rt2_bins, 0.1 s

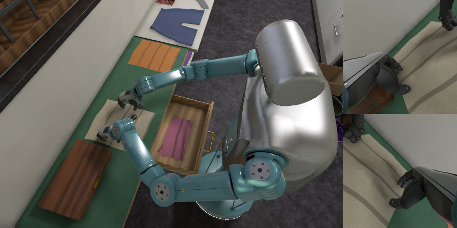R 663 -56 802, -1 0 -100, 100 0 -1, 47, tips 15 16 124, 21 78 125, 4 78 125. L 667 140 804, -1 0 -100, -100 -1 1, 48, tips 15 -15 125, 21 -78 126, 4 -78 125. Base. Camera 312 463 1696, 12 -52 -85, -96 -29 4

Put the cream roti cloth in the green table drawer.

0 128 128 128 128 128 128 128 128 128 128 128 128 128 128 128 128 128 128 128 128 128 128 126 128 128 128 128 128 128 128 128 128 128 128 128
